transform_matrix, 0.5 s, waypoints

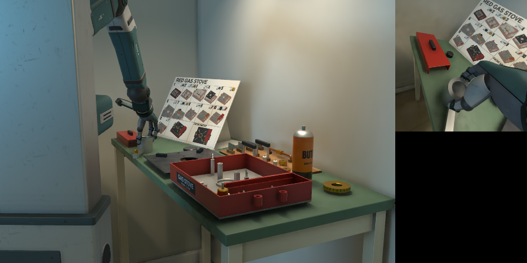R 708 -74 49, 11 22 -97, 89 -45 0, 54, tips 15 10 125, 21 80 125, 4 80 125. Base. Camera -839 -355 383, 98 5 -19, 5 -100 -1
matrix: 0.439 0.891 0.113 0.708 0.864 -0.453 0.219 -0.074 0.247 0.002 -0.969 0.049; gripper: 0.054; thumb: 0.015 0.010 0.125; index: 0.021 0.080 0.125; middle: 0.004 0.080 0.125
base: 0.000 0.000 0.000

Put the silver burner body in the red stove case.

matrix: 0.442 0.889 0.117 0.708 0.862 -0.457 0.220 -0.074 0.249 0.003 -0.968 0.064; gripper: 0.038; thumb: 0.017 0.031 0.122; index: 0.020 0.067 0.123; middle: 0.004 0.075 0.123
